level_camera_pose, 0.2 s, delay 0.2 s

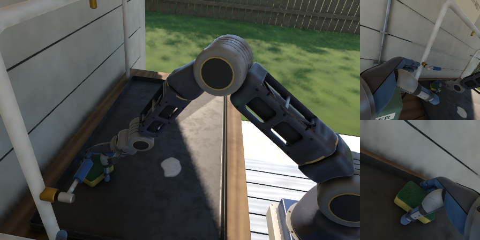R -223 608 578, -28 94 -20, -84 -14 52, 81, tips 13 -10 103, 18 89 104, 3 90 105, -11 90 102. L -86 343 182, 10 28 95, 98 15 -15, 81, tips 13 10 103, 18 -89 104, 3 -89 105, -11 -90 102. Camera 635, 4 57 82, 100 -7 0
R444652394472594480416486552081t500500500i500500500m500500500r500500500 L479586295510528595598515485081t500500500i500500500m500500500r500500500

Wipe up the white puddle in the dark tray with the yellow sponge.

R444652394472594480416486553049t500519501i500479501m500479500r500479500 L478586295
